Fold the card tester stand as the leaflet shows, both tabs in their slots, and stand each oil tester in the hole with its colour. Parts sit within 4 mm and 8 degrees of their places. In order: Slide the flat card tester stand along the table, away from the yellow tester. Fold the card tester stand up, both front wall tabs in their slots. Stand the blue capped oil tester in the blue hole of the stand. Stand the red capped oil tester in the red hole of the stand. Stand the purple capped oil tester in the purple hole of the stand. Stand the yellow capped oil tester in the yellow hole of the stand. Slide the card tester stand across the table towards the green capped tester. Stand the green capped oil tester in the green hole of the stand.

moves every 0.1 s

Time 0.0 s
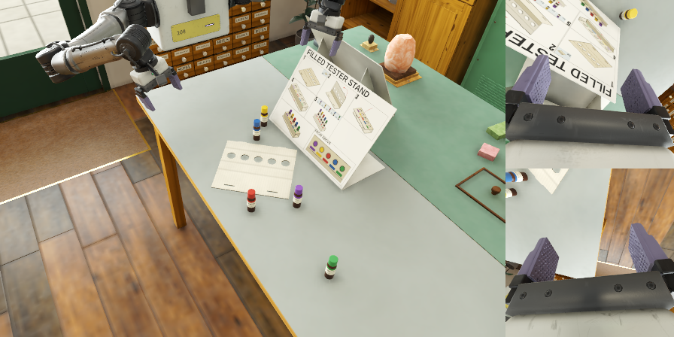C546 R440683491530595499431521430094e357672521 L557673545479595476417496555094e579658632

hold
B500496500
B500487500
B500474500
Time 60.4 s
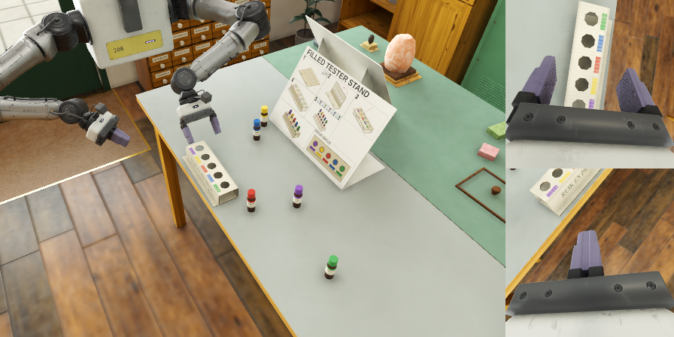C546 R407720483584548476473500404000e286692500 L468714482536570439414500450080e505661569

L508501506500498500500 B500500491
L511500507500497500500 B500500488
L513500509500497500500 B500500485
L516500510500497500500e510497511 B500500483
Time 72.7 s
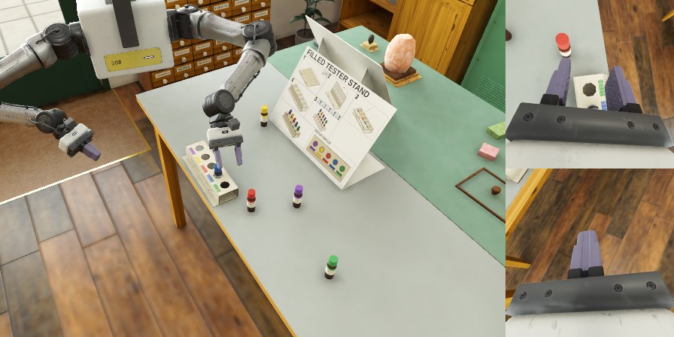C546 R380734481578548460454500411000e266706521 L490714450519565427403500474051e510673560

L536505466496496499500
L535506467496496499500
L528505473496497499500
L520503480497498499500
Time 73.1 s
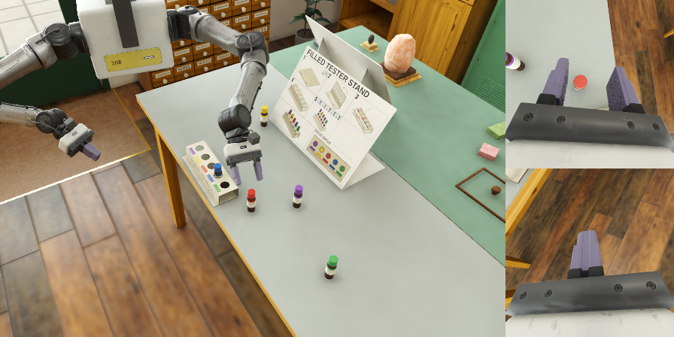C546 R380734481578548460454500411000e266706521 L503716437524561425405500470051e504679553

L511502490498499499500
L504501497499499499503
hold
L500500500500500500500
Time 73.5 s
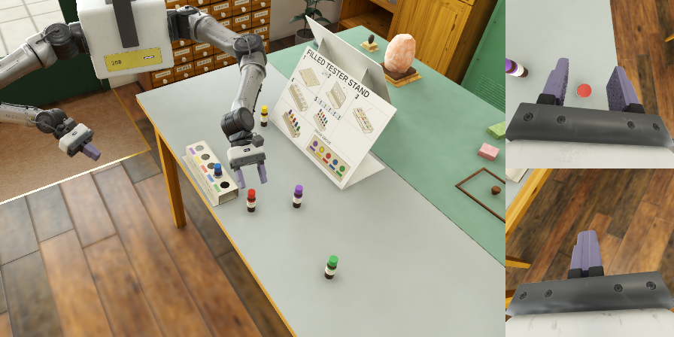C546 R380734481578548460454500411000e266706521 L505717436525560424405500469051e503681551

hold
hold
hold
L500511499e498501499
L500521499500500500494
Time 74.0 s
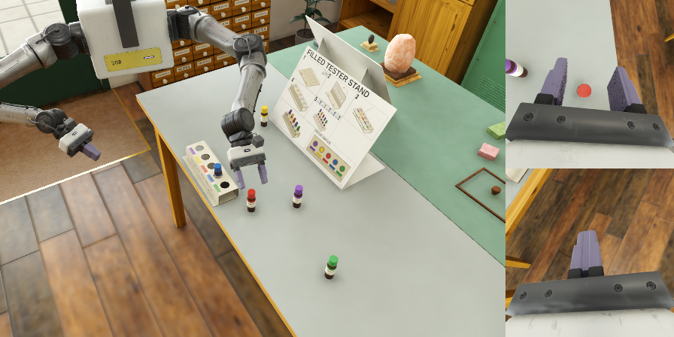C546 R381734481578548460454500411000e266706521 L505718435525560424405500469054e502681551

L500525499
L500524500500500500491
L500520500
L500515500
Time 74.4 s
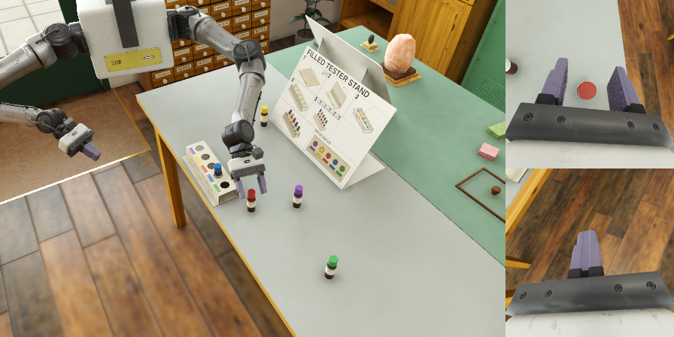C546 R380734481578548460454500411000e266706521 L505728435525560424405500469049e502686550

L500508500
hold
hold
L500499500500500500460
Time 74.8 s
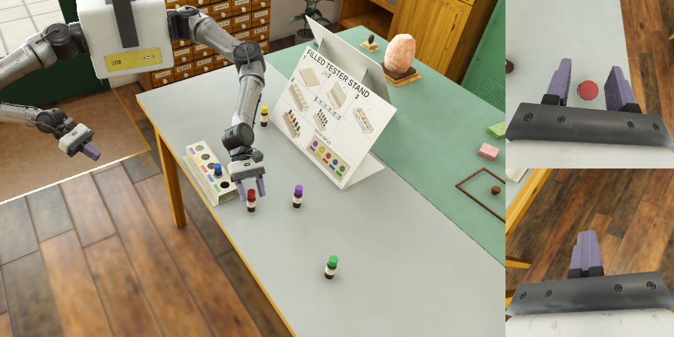C546 R380734481578548460454500411000e266706521 L505730435525560424405500469045e502687550

L500499500500500500460
L500500500500500500463
hold
hold
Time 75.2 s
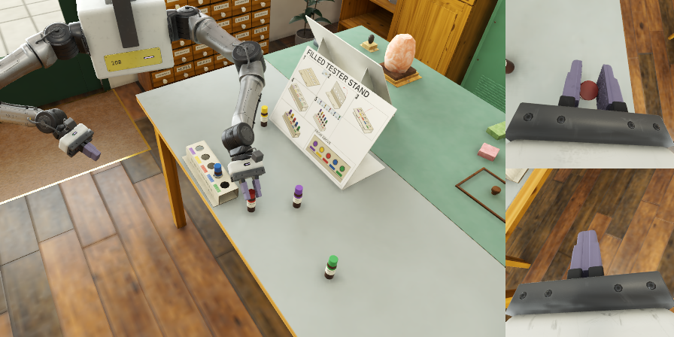C546 R380734481578548460454500411000e266706521 L505730435525560424405500469022e502687550

hold
L500499500
L500491500
L500481500
L500468500
